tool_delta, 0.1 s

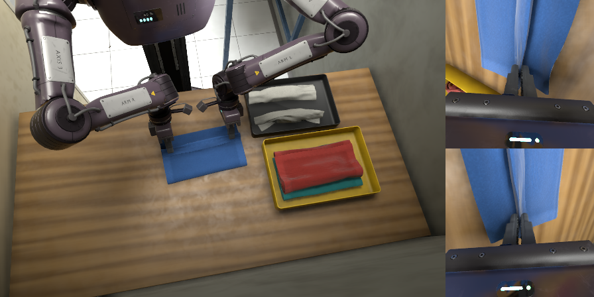R -146 976 338, 12 87 -48, 22 -49 -84, 4. L 62 977 392, 12 87 -47, -22 49 84, 4. Base. Camera 1012, 3 94 33, 100 -3 0

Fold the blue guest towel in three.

R500499502499500500496 L500501502501500500496 B500500500
